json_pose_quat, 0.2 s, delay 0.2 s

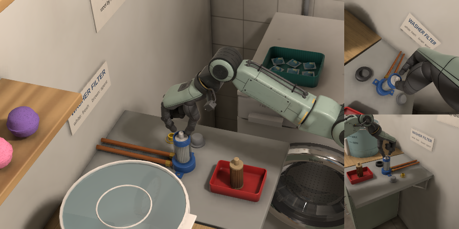R 681 -15 143, 2 -1 -100, 100 3 2, 11, tips 19 36 148, 21 77 150, 9 54 77, -13 51 69. Base. Camera 191 1058 1198, 33 -69 -65, -93 -37 -8
{"arm": {"position": [0.681, -0.015, 0.143], "rotation": [0.011, 0.697, 0.717, 0.005], "gripper": 0.011, "thumb": [0.019, 0.036, 0.148], "index": [0.021, 0.077, 0.150], "middle": [0.009, 0.054, 0.077], "ring": [-0.013, 0.051, 0.069]}, "base": [0.000, 0.000, 0.000]}

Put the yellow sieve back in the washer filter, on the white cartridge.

{"arm": {"position": [0.725, -0.066, 0.157], "rotation": [0.005, 0.708, 0.706, 0.001], "gripper": 0.018, "thumb": [0.019, 0.031, 0.148], "index": [0.019, 0.082, 0.150], "middle": [0.008, 0.053, 0.089], "ring": [-0.013, 0.049, 0.080]}}
